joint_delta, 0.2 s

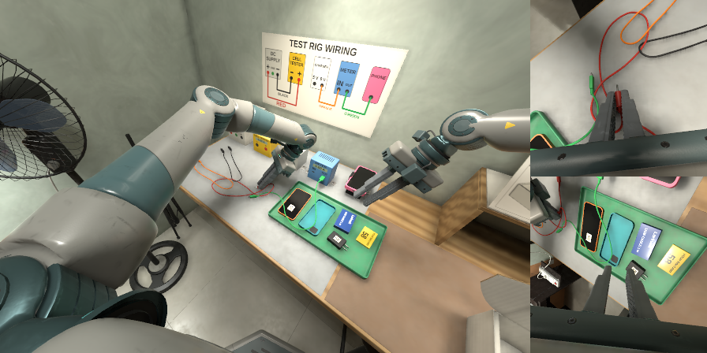R joints 117 33 -128 102 -41 49 43, 569 -88 1018, -15 48 -87, -9 -88 -47, 25. L joints 93 16 -123 68 -79 98 172, 632 260 871, -34 49 -80, 83 56 -1, 11. Torso joints 716. Base. Head 23 44. Camera 131 32 1445, 67 28 -69, 39 -92 0

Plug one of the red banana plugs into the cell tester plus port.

L519508506519504505504489 B500500500
